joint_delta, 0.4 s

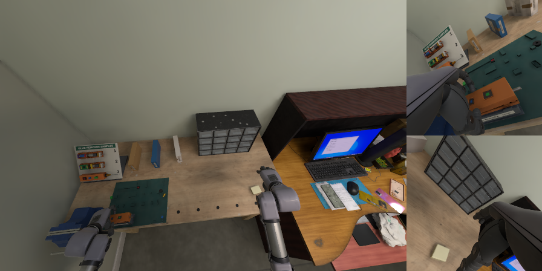R joints -6 6 121 -7 -73 0, 445 -337 1108, 8 -22 -97, 100 -2 9, 96, tips 15 -12 123, 26 105 124, 5 106 125, -16 106 122, -40 102 103. L joints -20 30 99 13 -44 27, 374 461 959, -1 1 -100, -97 -24 1, 20, tips 15 -22 108, 23 -70 110, 5 -45 63, -12 -43 56, -28 -40 51. Torso joints 698. Base. Camera 235 -7 1804, 61 -6 -79, -9 -100 0

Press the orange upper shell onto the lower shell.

R500502501501499501500t500500500i500500500r500500500 L501493493496506497485t503483494i499516492m500500500r500500500l500500500 B500500500
